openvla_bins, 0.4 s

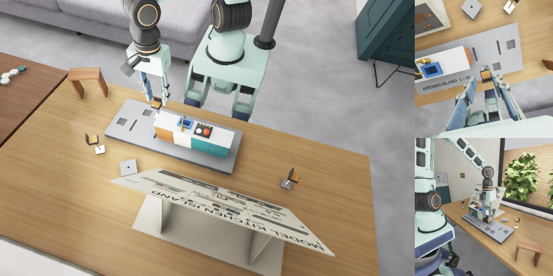R -162 -133 719, -7 53 85, -95 -29 10, 42. Base. Camera 679, 6 -53 -85

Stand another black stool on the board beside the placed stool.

185 139 86 129 131 129 83 128 128 128
